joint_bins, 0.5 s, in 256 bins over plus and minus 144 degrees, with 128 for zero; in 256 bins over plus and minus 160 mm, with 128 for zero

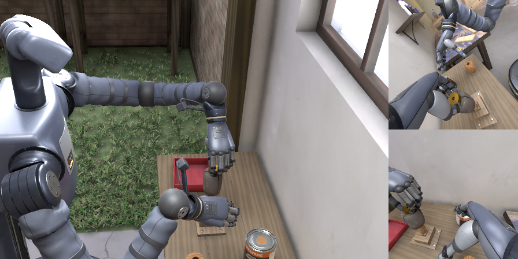R joints 21 20 -10 128 37 -89 52, 502 -114 207, 7 61 -79, 99 -11 0, 96, tips 15 -12 123, 21 106 124, 4 106 125, -13 107 122, -28 104 102. L joints 66 27 -53 92 87 -83 -30, 528 37 228, 0 0 -100, -7 100 0, 24, tips 16 -27 124, 21 -65 125, 4 -67 125, -12 -61 122, -28 -63 109. Torso joints 527. Base. Camera 294 -1014 1117, 13 81 -57, 99 -13 4

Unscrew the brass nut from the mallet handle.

128 128 128 128 128 128 128 255 128 128 128 128 128 128 128 128 128 128 128 128 128 128 128 128 128 123 144 96 123 189 23 129 126 127 128 128 128 128 128 128 128 128 128 128 128 128 128 128 128 128
